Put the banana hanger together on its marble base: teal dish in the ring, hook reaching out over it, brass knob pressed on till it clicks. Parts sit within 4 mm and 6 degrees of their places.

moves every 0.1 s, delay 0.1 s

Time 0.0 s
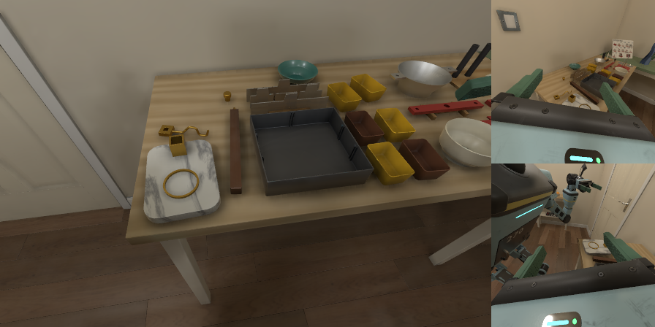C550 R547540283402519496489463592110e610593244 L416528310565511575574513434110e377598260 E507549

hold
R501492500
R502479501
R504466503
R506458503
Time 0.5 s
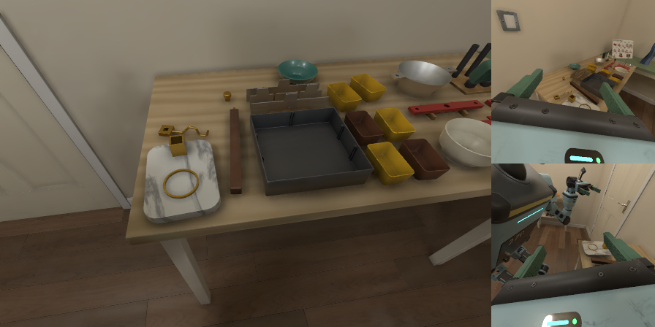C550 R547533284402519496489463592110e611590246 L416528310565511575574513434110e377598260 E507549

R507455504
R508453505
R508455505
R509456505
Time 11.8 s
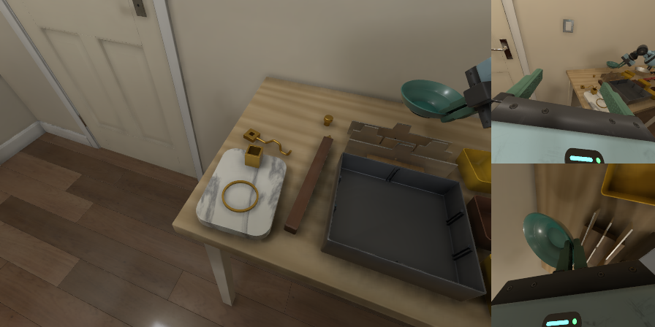C550 R600583349494587548512549414005e621560252 L416528310565511575574513434110e377598260 E507549

R458478475e502492500
R457480475499499501500
R456483475499498501500
R455484475500496500500
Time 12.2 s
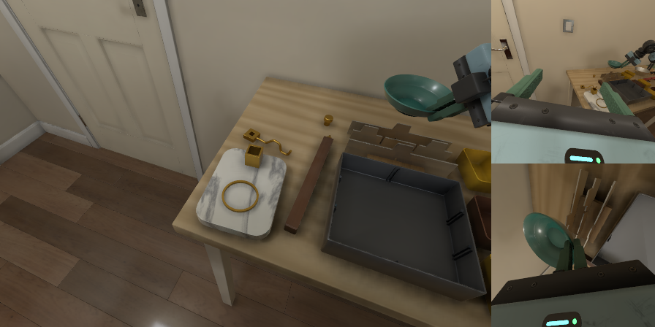C550 R584575340494588548512548413005e622557252 L416528310565511575574513434110e377598260 E507549

R455487475500495500500
R453488475500495501500
R452491475500495501500
R452493475500494500500
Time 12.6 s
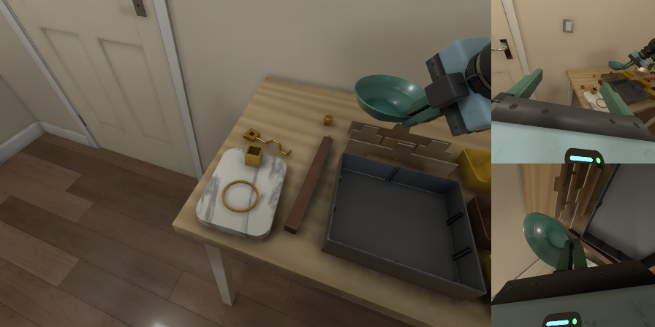C550 R562568328490587547518548414005e619557257 L416528310565511575574513434110e376598260 E507549

R452496476500493500500
R452498477500493500500e482497519
R452502477500493501500
R451504477500492501500
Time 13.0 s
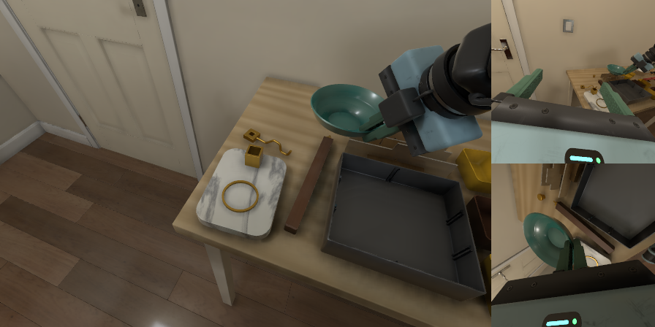C550 R540567318486588546527548417005e612556265 L416528310565511575574513434110e377598260 E507549

R452508479500491500500
R452512481500490500500
R453518483500489500500
R455522485500488501500
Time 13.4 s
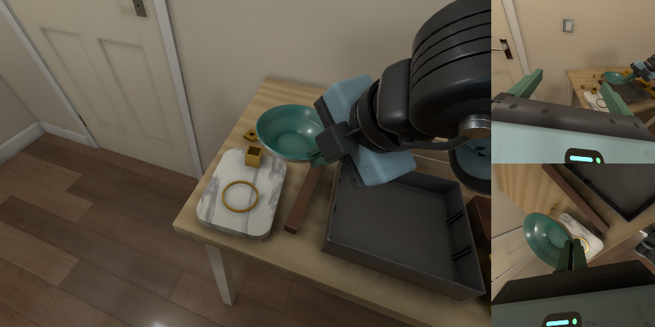C550 R519572309480588543538548421005e600558275 L416528310565511575574513434110e377598260 E507549

R461527488501488501500
R469530491501489500500e487517503
R481526495500491500500e494513500
R491519499500494501500
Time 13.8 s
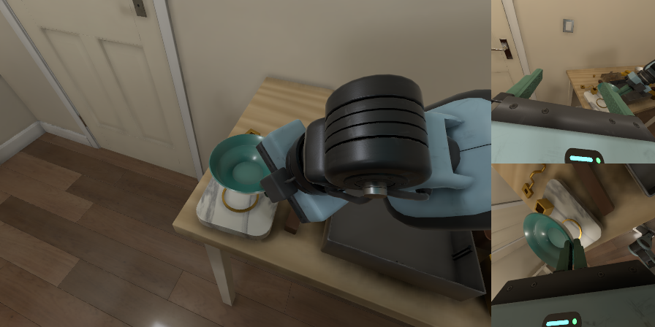C550 R504583305473587540550548428005e590565279 L416528310565511575574513434110e377598260 E507549

R497510500500497501500
hold
hold
R500499500501500500500
hold
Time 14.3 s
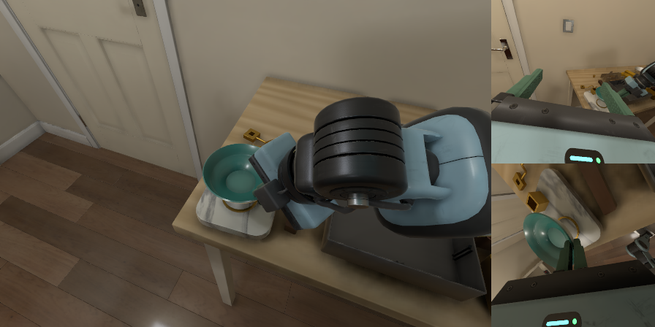C550 R501588305470588538554548431005e589568278 L416528310565511575574513434110e376598260 E507549

hold
hold
R499508501500500499500
R498517501501500498500
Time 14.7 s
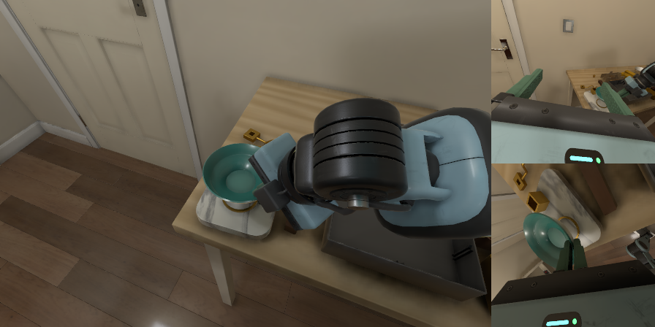C550 R501588305470587538554549431005e589568278 L416528310565511575574513434110e376598260 E507549

R498520501
R499520500
R501517500500500500500
R501513500
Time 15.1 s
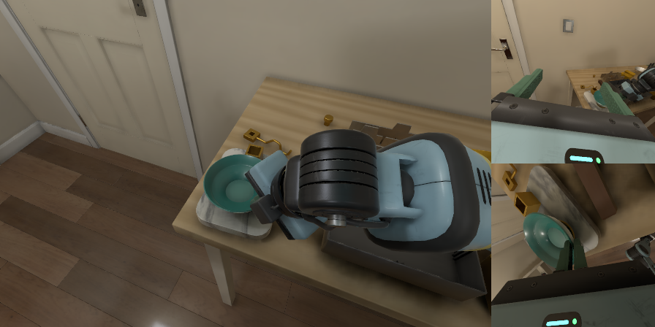C550 R501596305472588539555548431005e589572277 L416528310565511575574513434110e376598260 E507549

R500507500
hold
hold
R500500500500500500519
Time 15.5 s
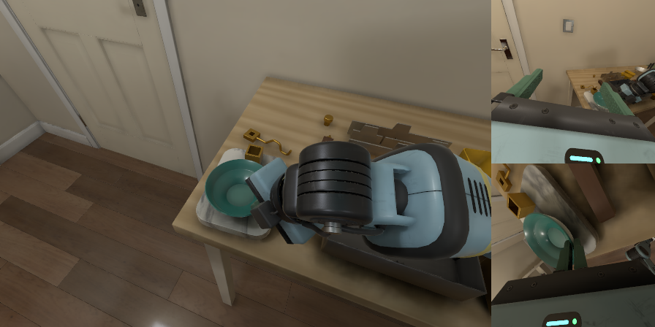C550 R501600305472588539555548431005e589574275 L416528310565511575574513434110e376598260 E507549

hold
hold
hold
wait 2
R503492496
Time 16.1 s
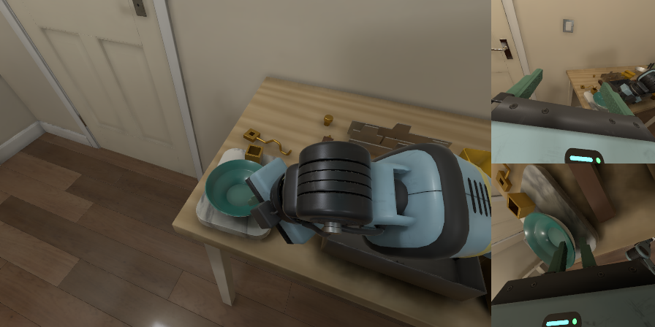C550 R501600305472588539555548431024e589574275 L416528310565511575574513434110e376598260 E507549

R505482493
R507476491e504484504
R507474490
R507477491
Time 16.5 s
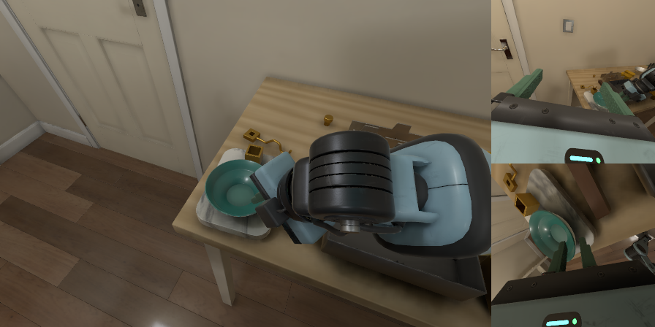C550 R503593302472588539555548431024e591570276 L416528310565511575574513434110e376598260 E507549

R505483493
R503490496
hold
hold
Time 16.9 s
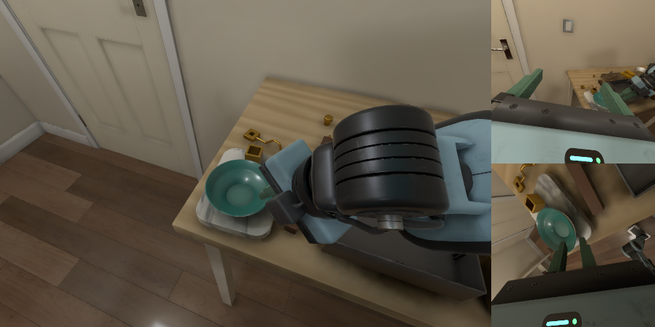C550 R505585299472588539555548431024e592566277 L416528310565511575574513434110e376598260 E507549

hold
B500500503
B501500513
B503499527
B505499541
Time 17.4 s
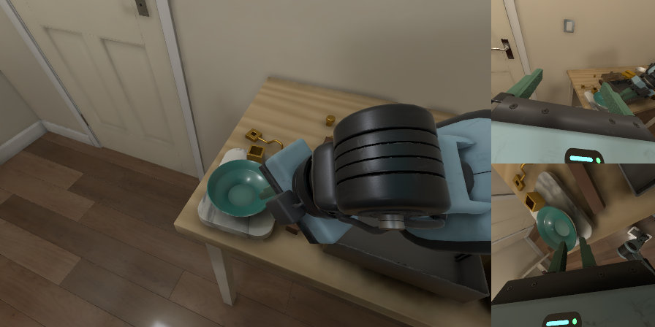C550 R505585299472588539555548431024e592566277 L416528310565511575574513434110e376598260 E507549

B506499553
B507499562
B507498568
B507498571
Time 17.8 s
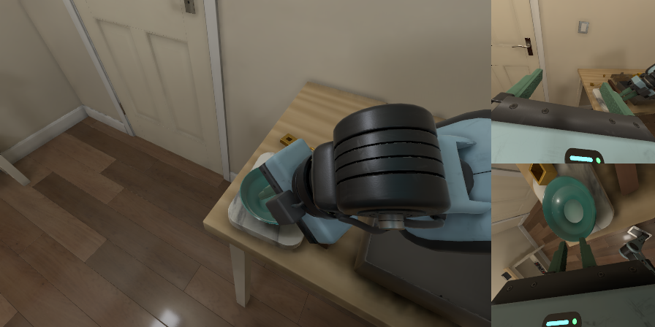C550 R505585299472588539555548431024e589566280 L416528310565511575574513434110e375598257 E507549

B508499572
B508499569
B507499562
B505499554
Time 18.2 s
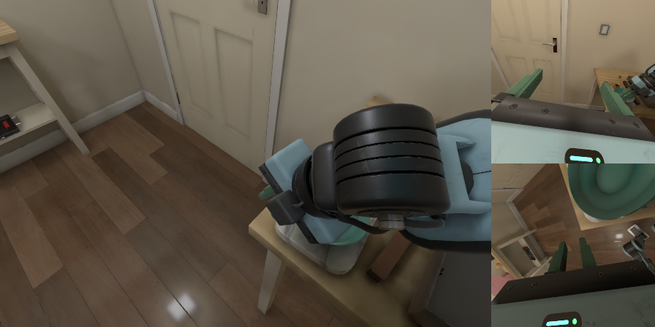C550 R505585299472588539555548431024e592566277 L416528310565511575574513434110e376598260 E507549

B504499543
B503499530
B502499516
hold
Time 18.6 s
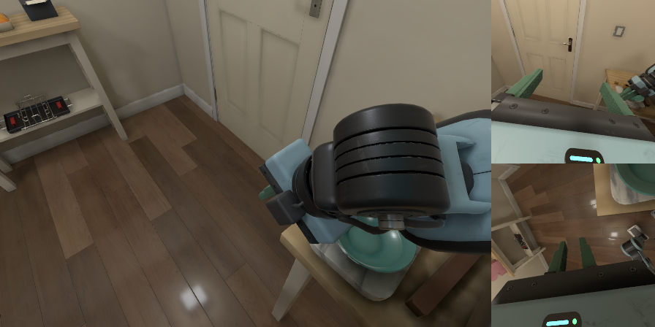C550 R505585299472588539555548431024e591566278 L416528310565511575574513434110e376598259 E507549

hold
hold
hold
E498499
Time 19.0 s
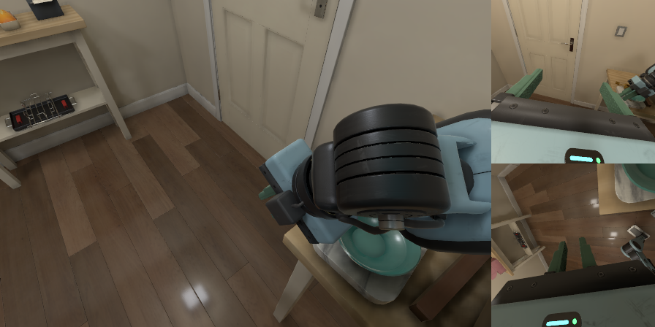C550 R505585299472588539555548431024e592566277 L416528310565511575574513434110e376598260 E507549

E481495
E452488
E420480
E400474
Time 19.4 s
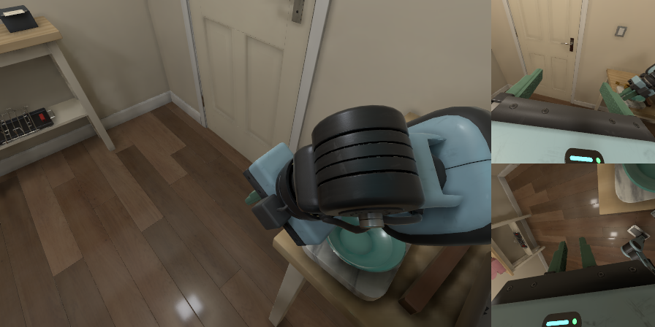C548 R500586300469588537560548436024e588567284 L411528304560511579578513439110e375598251 E503548

E399474
E419479
hold
hold
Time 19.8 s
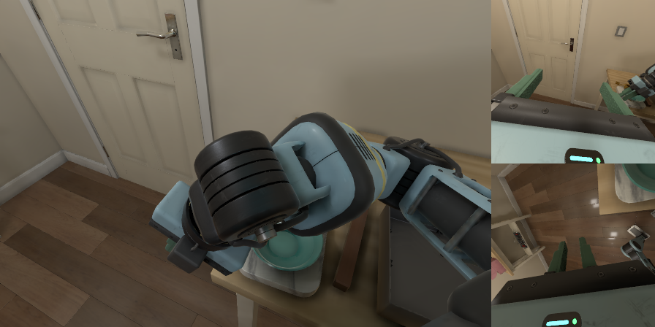C542 R471588295457588521581548465024e558569317 L388530264522511597596513476110e376600200 E479542

hold
hold
hold
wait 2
R513495507499501498506
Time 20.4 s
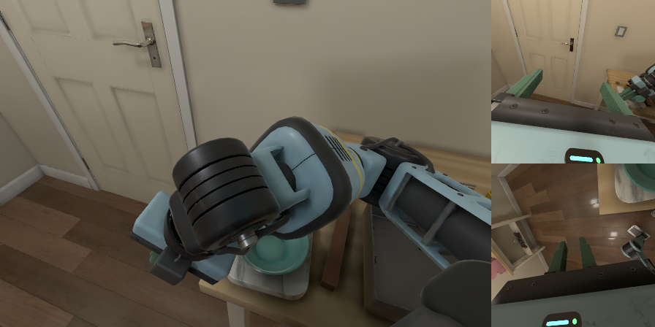C541 R466588293456588518583548471024e551569321 L386531255515511598598513483110e379601191 E474541

R528491515498501497512
R539492521498502496500
R544496526498502496506
R545498529498501496500
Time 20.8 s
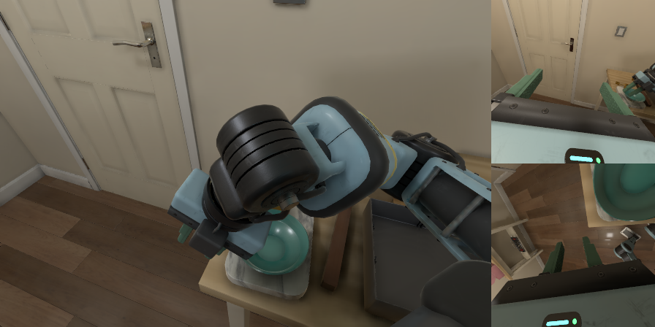C541 R477585299459590517584544469036e562567322 L386531255515511598598513483110e379601191 E474541

R545500530498502496506e556492491
R546500528498502497500
R547501526498501497506
R549502524499501496500
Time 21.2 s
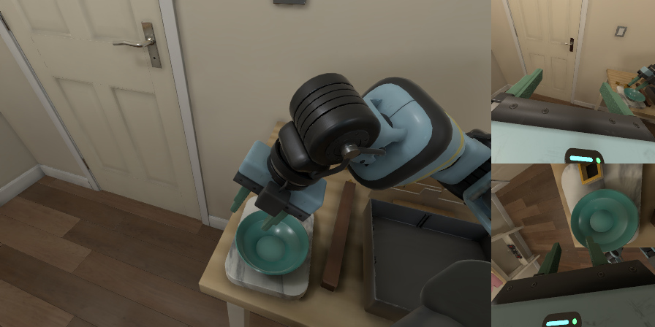C541 R498585311464592515586538465048e587565317 L385531255515511598598513483110e379601191 E474541

R549502523499502496506
R548502524499502497500
R548503526498502497506
R548505527498502496500
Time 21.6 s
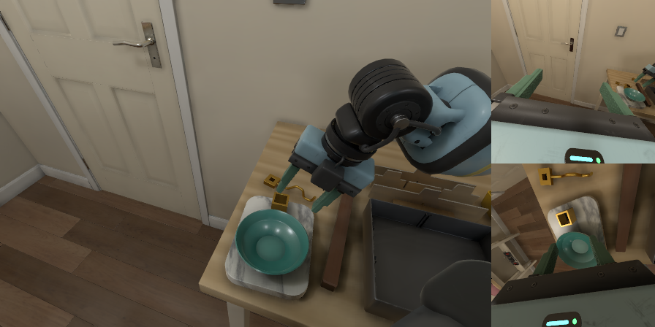C541 R522586322470595513587533462066e608560306 L385531255515511598598513483110e379601191 E474541

R548506528499502496500
R547507527499502496500
R546509527499502496500
R542514526499502496500
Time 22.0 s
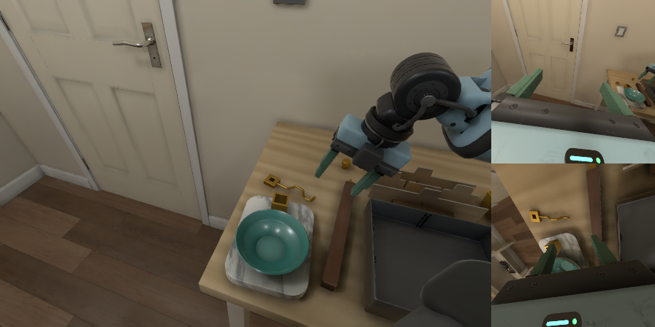C541 R543589334476596511587527459066e622554293 L385531255515511598598513483110e379601191 E474541

R536517523499502496500
R523518516499501497500
R512516509499501498500
R505510504
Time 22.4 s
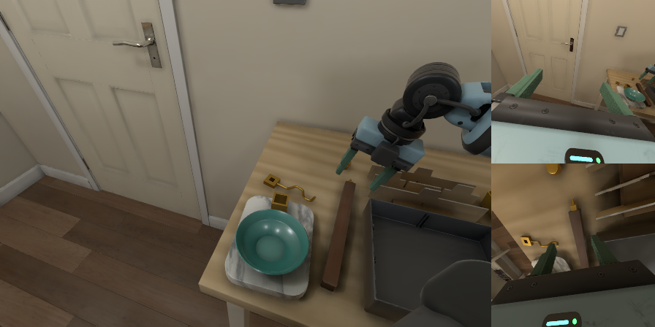C541 R557596342480598509588522457066e626551288 L385531255515511598598513483110e379601191 E474541

hold
hold
R499500499500500499500
hold
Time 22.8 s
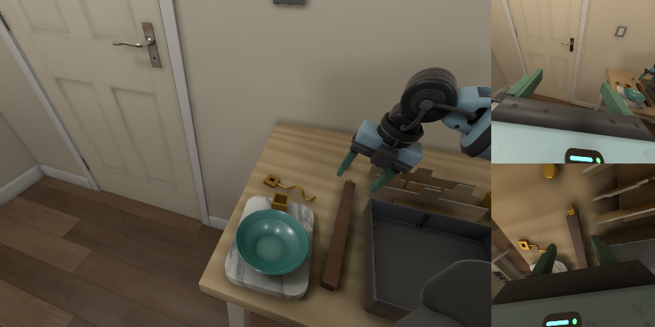C541 R557598343481598509588521456066e626551288 L386531255515511598598513483110e379601191 E474541

hold
hold
R501511500500500500490
R501522500500500501481
